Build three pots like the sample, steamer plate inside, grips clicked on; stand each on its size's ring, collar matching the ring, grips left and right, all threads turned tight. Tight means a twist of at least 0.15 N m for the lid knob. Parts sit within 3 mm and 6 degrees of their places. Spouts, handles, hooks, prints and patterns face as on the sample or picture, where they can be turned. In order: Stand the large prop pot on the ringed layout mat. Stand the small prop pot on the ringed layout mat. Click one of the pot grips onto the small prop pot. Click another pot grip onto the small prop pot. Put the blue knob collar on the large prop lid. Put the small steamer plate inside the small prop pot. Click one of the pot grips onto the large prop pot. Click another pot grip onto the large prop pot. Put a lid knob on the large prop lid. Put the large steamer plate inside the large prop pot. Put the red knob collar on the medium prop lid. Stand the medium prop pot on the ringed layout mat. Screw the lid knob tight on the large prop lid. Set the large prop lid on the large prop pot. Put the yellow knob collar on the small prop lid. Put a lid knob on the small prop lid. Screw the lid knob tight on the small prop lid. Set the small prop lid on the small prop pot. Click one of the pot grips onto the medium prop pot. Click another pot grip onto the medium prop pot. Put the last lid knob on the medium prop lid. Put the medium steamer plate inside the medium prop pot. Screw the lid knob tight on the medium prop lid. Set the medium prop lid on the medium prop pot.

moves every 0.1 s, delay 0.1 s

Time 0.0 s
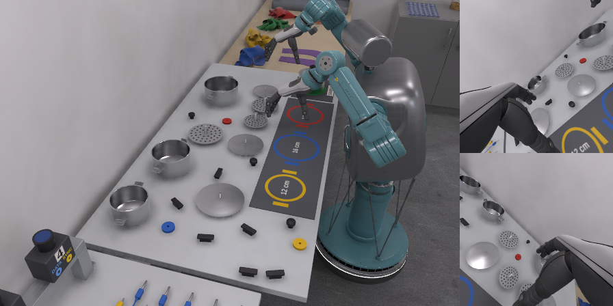C537 R547653605500600500404500526096t515488623i521606624m504606625e601630661 L543663521500600500596500473096t515512623i521394624m504394625e605662475

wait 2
R500501497497500500500
R501502494493500499500e500500504
R502503490488501497500e501499506
R503504485484502496500e501500508
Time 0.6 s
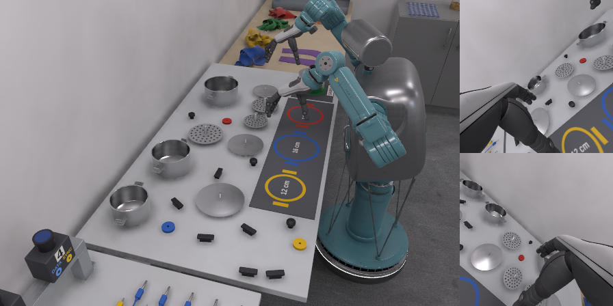C537 R547654603501600493404503527096t515488623i521606624m504606625e601630662 L543663521500600500596500474096t515512623i521394624m504394625e605662475

R505504481479503495500e500500511
R507502478474505492500e500501515
R510499475469507489500e500501517
R512494473465509486500e501502519
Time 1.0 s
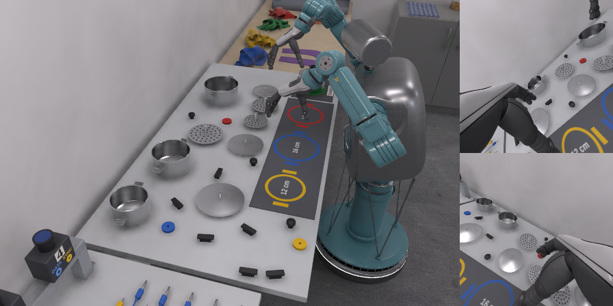C537 R550655593509592461406521528096t515488623i521606624m504606625e601630666 L543663521500600500596500473096t515512623i521394624m504394625e605662475

R513488472462511482500e502503521
R513481474458514477500e502503522
R512472478455517472500e503504525
R509465484453519466500e503505526
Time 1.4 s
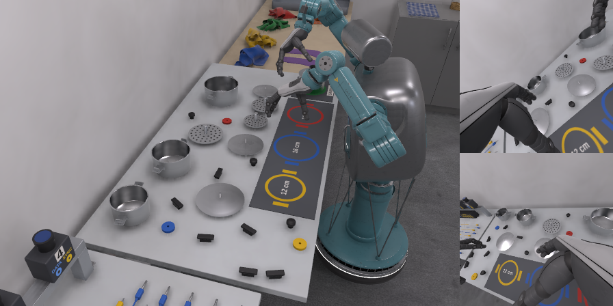C537 R556647580518551416423561520096t515488623i521606624m504606625e601631674 L543663521500600500596500474096t515512623i521394624m504394625e605662475

R502459492452521460500e504506526
R494454503451523455500e505507527
R484454515451524451500e506508528
R474458527450524447500e507508528
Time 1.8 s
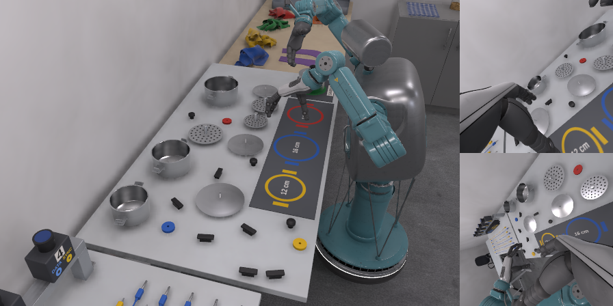C537 R555626578495478403473594480096t515488623i521606624m504606625e603633685 L543663521500600500596500474096t515512623i521394624m504394625e605662475

R466467539449524444500e507510528
R459478550449523442500e508511527
R455492559449523441500
R455507566448523442500
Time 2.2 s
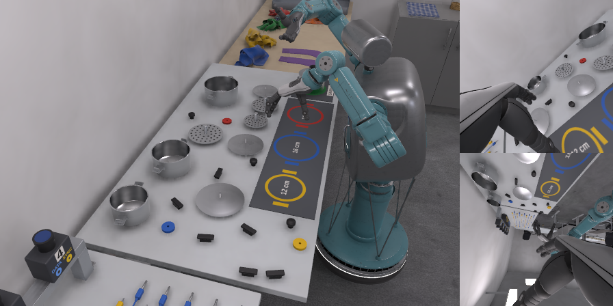C537 R537613597432450447522554419096t515488623i521606624m504606625e607637697 L543663521500600500596500473096t515512623i521394624m504394625e605662475

R460523569448523444500
R466538570450524446500e511512523
R474549569452525450500e513510521
R485557565454526454500e513510519
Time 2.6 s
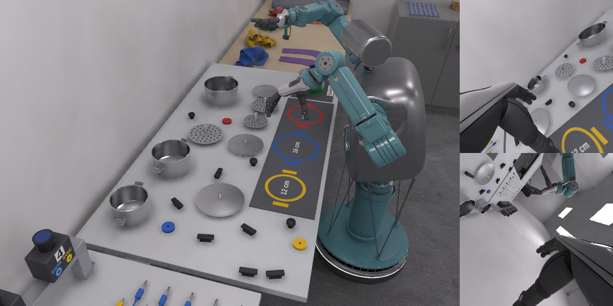C537 R520627628400503499500470405096t515488623i521606624m504606625e611642707 L543663521500600500596500473096t515512623i521394624m504394625e605662475

R494562559457527457500e512511518
R503562552462527460500e511509515
R512560545467527465500e510509513
R518556538471526469500e510507511
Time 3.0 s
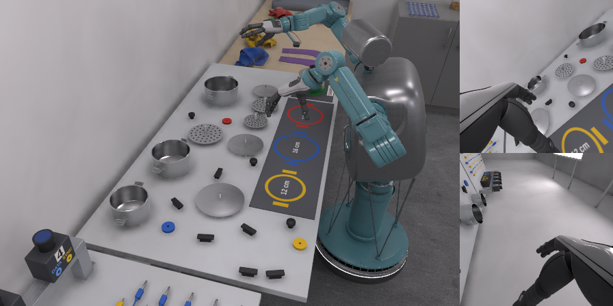C537 R520655653425564513440441446096t515488623i521606624m504606625e616647715 L543663521500600500596500473096t515512623i521394624m504394625e605662475

R521551532476524473500
R522542526481521477500
R521535520485518481500
R518527514489515485500
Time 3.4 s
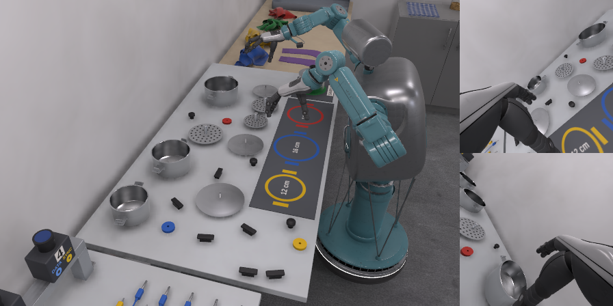C537 R530676665457590507410458490096t515488623i521606624m504606625e620650720 L543663521500600500596500474096t515512623i521394624m504394625e605662474

R514519510492511489500
R509511506496506493500
R504505503498503497500
hold
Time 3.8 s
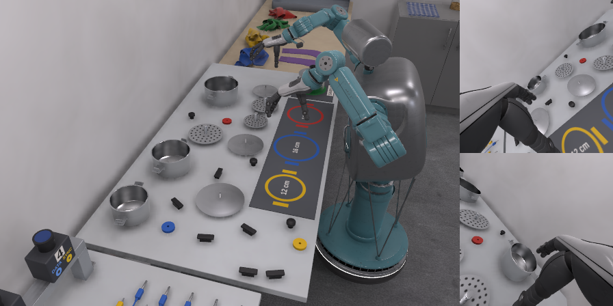C537 R536684669471596502404471506096t515488623i521606624m504606625e622652722 L543663521500600500596500473096t515512623i521394624m504394625e605662474

hold
Rt500501500i500499500m500499500 L499502504500498500500
Rt500506501i500494501m500493500 L499506509500496500500
Rt500511501i500489501m500488500 L497512517500492500500
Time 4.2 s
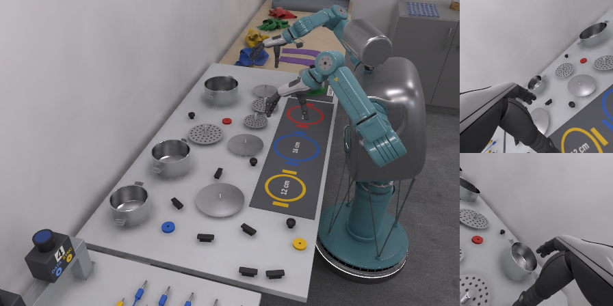C537 R536684669471596502404471507096t515489623i521604625m504606625e622652722 L543664522500600500597500475096t515512623i521394624m504394625e605661475

Rt500515501i500486501m500488500 L496516524500488500500
R499499500501500499500t500513500i500488500m500488500 L495520531500485500500
Rt500512500i500489500m500488500 L494522535500483500500
R500500500500499500500t500513500i500489500m500488500 L494524536500483500500
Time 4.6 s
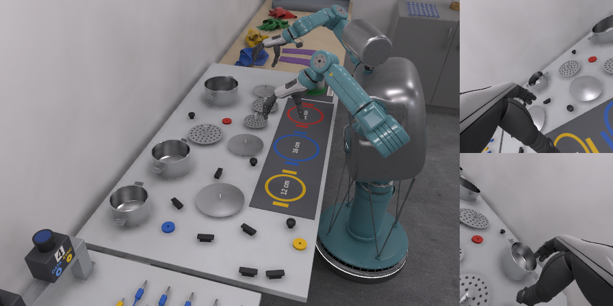C537 R536684669472596503404472507068t515505624i521588626m504590625e621652721 L541671533500600499600500493096t515512623i521394624m504394625e606654477

R500500500t500513500i500489500m500488500 L494524536501483501500
Rt500511500i500488500m500488500 L495522533501485501500
Rt500509500i500495500m500489500 L495519529501487500500
Rt500502500i500494500m500495500 L497514521501490500500
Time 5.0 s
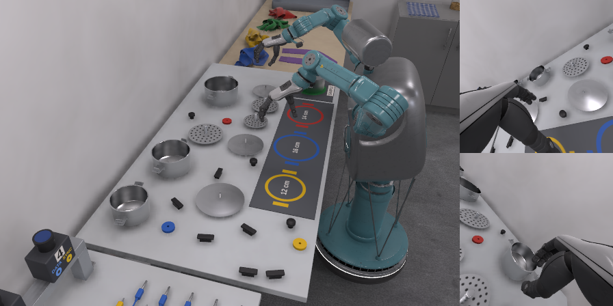C537 R535684669472596502404472506039t515520624i521574626m504574625e621652721 L539681547500600499599500517096t515512623i521394624m504394625e604638488

Rt500503500m500497500 L498508513501494500500
Rt500503499i500496499 L499503505501497500500
Rt501515496i500490497m500494498
Rt500502500i500498500m500499500 L500500500
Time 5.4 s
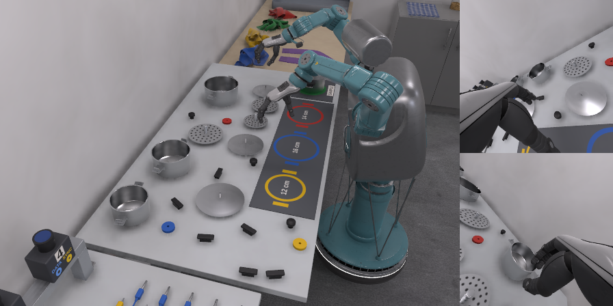C537 R535684669472596502404472506029t515525624i521568625m504569625e621652721 L538684552500600500597500525096t515512623i521394624m504394625e602631496

Rt500497501i500503501m500501500
hold
hold
R500501500e501495498
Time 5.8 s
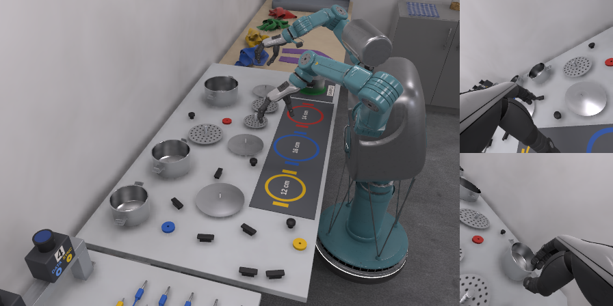C537 R535684669472596502404472506029t515525624i521569625m504569625e621652721 L538684552500600500597500525096t515512623i521394624m504394625e602631496

Re501494498 L500501500
R500500500e501494499 Le498493500
Re500494499 Le498491500
Re501492499 L499500500e498488501
